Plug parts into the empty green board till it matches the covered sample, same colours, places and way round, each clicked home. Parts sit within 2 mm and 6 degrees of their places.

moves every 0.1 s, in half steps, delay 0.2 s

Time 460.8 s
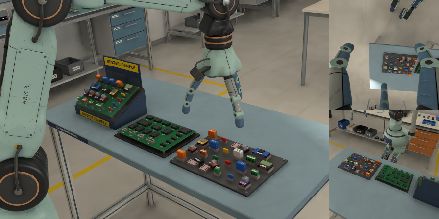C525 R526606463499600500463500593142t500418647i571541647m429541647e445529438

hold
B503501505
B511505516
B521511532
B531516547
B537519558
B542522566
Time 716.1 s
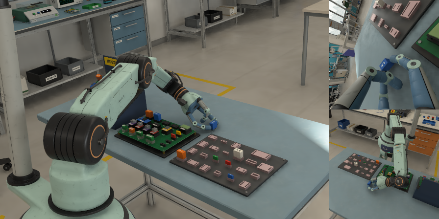C525 R531681590565549442462587531038t500528602i521512647m475512648e468610553

Rt500500501i503502500
Rt500500501i504502500m498502499
Ri504502500
hold
Rt500500499i502501500m499501500
hold
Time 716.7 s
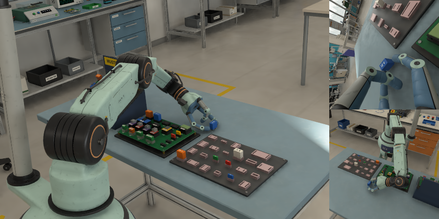C525 R531681590565549442462587531044t500528603i527516646m473515647e468610553

hold
R500498500
R500492500t500500501
R500482500
R500474500
R500468500t500500499
R500468500
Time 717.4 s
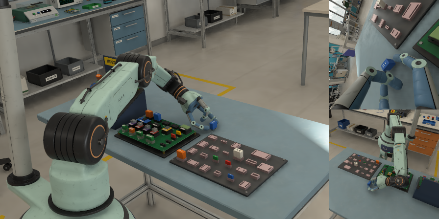C525 R531679590565549442462587531046t500528603i528516647m472516647e468607552

R500472500
R500478500t500500501
Rt500500501
R500496500
hold
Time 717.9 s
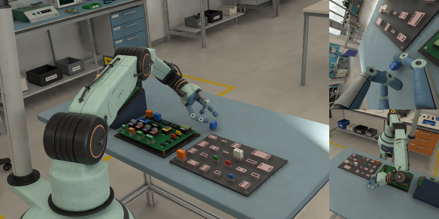C525 R531672590565549442461587531046t500528602i528516647m472516647e468602552

Rt500500499
hold
R501494499
R501486499t500500501
R500486500504500504500t500500501
R500490500509500508500
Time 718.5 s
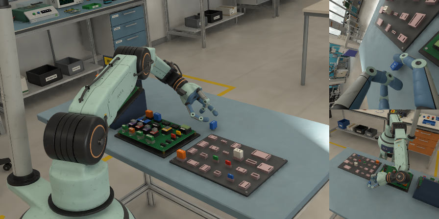C525 R532671590565549442462587531046t500528602i528516647m472516647e468601551

R503492500515500516500
R504496498522500526500t500500499
R506496497528500532500
R506496497531500537500
R506496497533500538500t500500501
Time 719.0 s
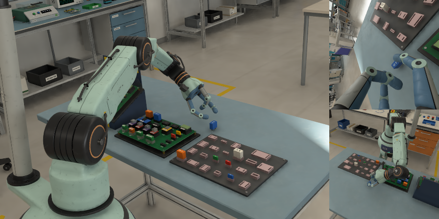C525 R532669590556566450449575542046t500529602i528516647m472516647e472588546

R506496497533500538500
R507496496533500538500
R508496497534498540500
R508498497534498540500t500500499
R507500496531500537500
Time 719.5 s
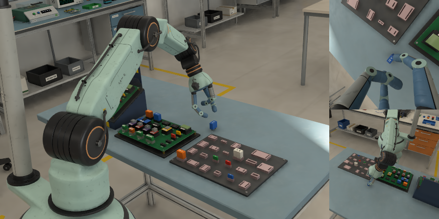C525 R532669590528592474429538560046t500528603i528516647m472516647e480572535

R506504497527500530500
R504508498521500525500
R503516497512500514500t500500501
R501518499506500508500
hold
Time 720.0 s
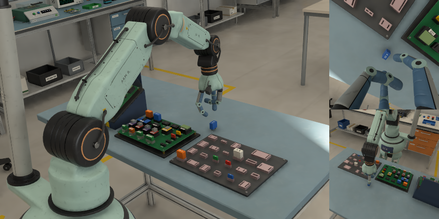C525 R533670590501600498424502565046t500529602i528516647m472516647e487569528

Rt500500499
R500500500
hold
Rt500500501
Rt500500501
